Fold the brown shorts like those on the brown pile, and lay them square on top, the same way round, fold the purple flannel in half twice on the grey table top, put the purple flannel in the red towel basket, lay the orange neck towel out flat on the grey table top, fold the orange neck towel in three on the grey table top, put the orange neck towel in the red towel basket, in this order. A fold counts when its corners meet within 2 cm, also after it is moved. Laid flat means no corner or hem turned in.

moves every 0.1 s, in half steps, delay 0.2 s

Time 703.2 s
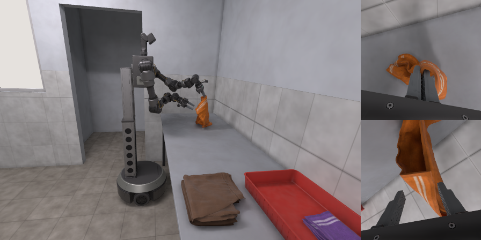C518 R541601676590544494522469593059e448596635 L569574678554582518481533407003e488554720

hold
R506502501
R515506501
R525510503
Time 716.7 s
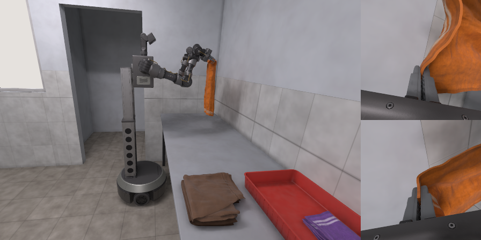C518 R584485680582538543460592494003e515535648 L576484721591539487460591494003e499535730

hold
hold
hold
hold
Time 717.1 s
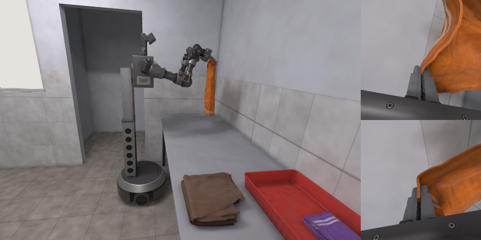C518 R584485680582538543460592494003e515535648 L576484721591539487460591494003e499535730

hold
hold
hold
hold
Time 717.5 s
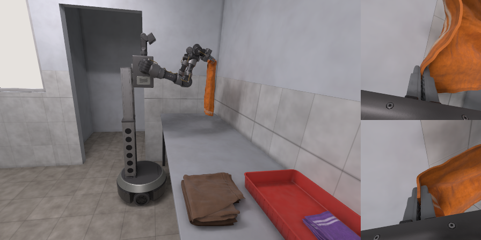C518 R584485680582538543460592494003e515535648 L576484721591539487460591494003e499535730

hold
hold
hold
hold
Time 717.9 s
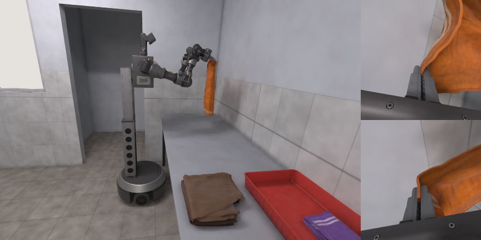C518 R584485680582538543460592494003e515535648 L576484720591539487460591494003e499535730

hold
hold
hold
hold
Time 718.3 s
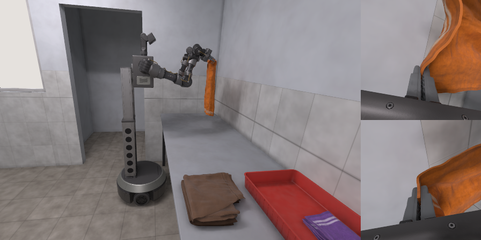C518 R584485680582538543460592494003e515535648 L576484721591539487460591494003e499535730

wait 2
Re491506516
Re485512526
Re484510530
Re485506527
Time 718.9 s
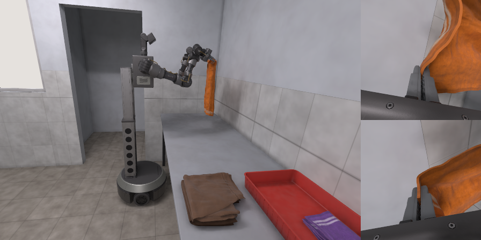C518 R584485680581538543460591494003e515535649 L576484720591539487460591494003e499535730

Re487500527
Re487498527
Re488494529
Re488492529
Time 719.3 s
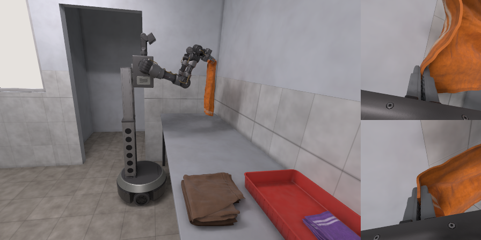C518 R584485680582538543460591494003e512537654 L576484721591539487460591494003e499535730

Re491488524
Re492486522
Re493482524
R502500500 L500500500
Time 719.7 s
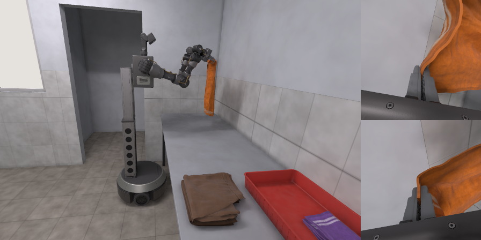C518 R584485680582538543460592494003e510535659 L576484721591539487460591494003e499535730

R504500501 L504502501
R512504500 L511504502502500498500
R518506500500500498500 L519506502
R527510503501500496500 L526510505501500496500
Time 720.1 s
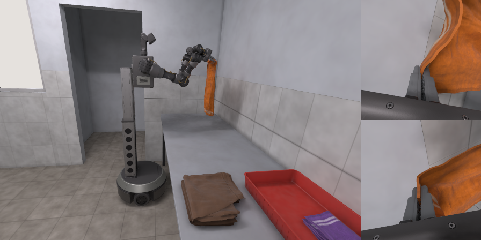C518 R584485680582538543460592494003e509533662 L576484721591539487460591494003e499535730

R532510506501500494500 L532510506
R538512505501500494500 L538514505501500494500
R540512504501500494500 L540514506501500494500
R542514504501500494500 L540516506501500494500
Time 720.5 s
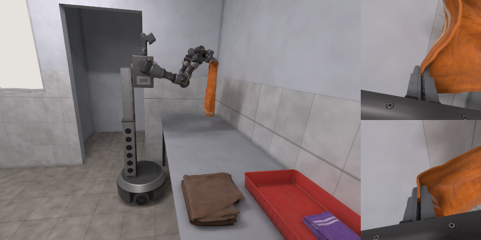C518 R590487681583536543462592495003e510534659 L582486722592538487462592494003e499536730

R540516506501500494500 L540514506501500494500
R540516504501500494500 L540514506501500494500
R538516505501498494500 L538516507501500494500
R538514505501500494500 L536516507501500494500
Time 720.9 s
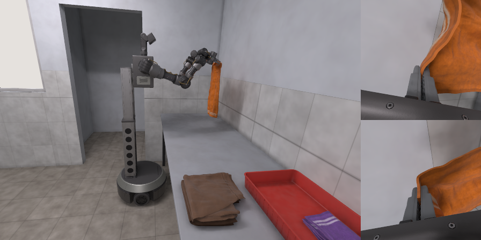C518 R598490682584533543465594495003e513536653 L590489723593534487465594495003e499537731

R536514505503500493500 L534516505501500494500
R534516505503500493500 L534514505501500494500
R534516505502500491500 L534516505500500492500
R536514505500500492500 L536516505500500492500e500502498
